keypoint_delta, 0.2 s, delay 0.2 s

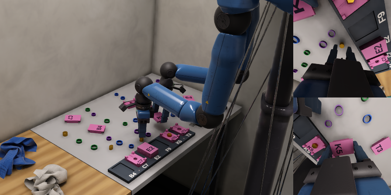R 105 901 1552, -11 99 -5, -50 -1 86, 68. L 27 920 1438, 1 100 0, 11 0 -99, 31. Base. Camera 966, 2 46 89, 100 -5 0

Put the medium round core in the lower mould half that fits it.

R534502420526498511490500470 L500504500500500501500500501 B500500500
